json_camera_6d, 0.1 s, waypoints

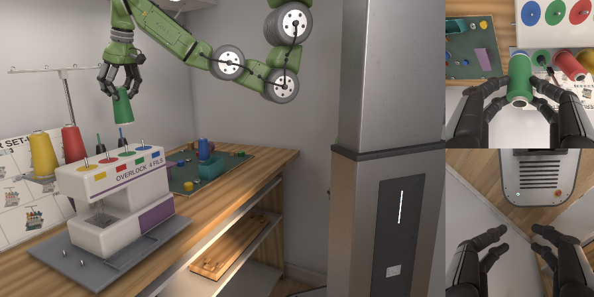R 505 224 1228, 7 96 28, -97 13 -20, 40, tips 18 -28 146, 18 28 147, -18 28 147, -18 -28 147. L -303 -162 862, -20 87 45, -59 26 -77, 29, tips 19 22 146, 18 -23 146, -18 -20 145, -18 20 145. Base. Camera 1236, -7 -96 -27
{"right": {"position": [0.505, 0.224, 1.228], "rotation": [0.224, 0.254, -0.941, -0.972, 0.126, -0.197], "gripper": 0.040, "thumb": [0.018, -0.028, 0.146], "index": [0.018, 0.028, 0.147], "middle": [-0.018, 0.028, 0.147], "ring": [-0.018, -0.028, 0.147]}, "left": {"position": [-0.303, -0.162, 0.862], "rotation": [0.785, 0.420, -0.455, -0.586, 0.264, -0.766], "gripper": 0.029, "thumb": [0.019, 0.022, 0.146], "index": [0.018, -0.023, 0.146], "middle": [-0.018, -0.020, 0.145], "ring": [-0.018, 0.020, 0.145]}, "base": [0.000, 0.000, 0.000]}

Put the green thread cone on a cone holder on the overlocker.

{"right": {"position": [0.504, 0.224, 1.228], "rotation": [0.224, 0.254, -0.941, -0.972, 0.126, -0.197], "gripper": 0.040, "thumb": [0.018, -0.028, 0.146], "index": [0.018, 0.028, 0.147], "middle": [-0.018, 0.028, 0.147], "ring": [-0.018, -0.028, 0.147]}, "left": {"position": [-0.354, -0.154, 0.820], "rotation": [0.810, 0.419, -0.411, -0.543, 0.269, -0.796], "gripper": 0.014, "thumb": [0.018, 0.009, 0.141], "index": [0.018, -0.002, 0.138], "middle": [-0.018, -0.004, 0.139], "ring": [-0.018, 0.003, 0.138]}, "base": [0.000, 0.000, 0.000]}
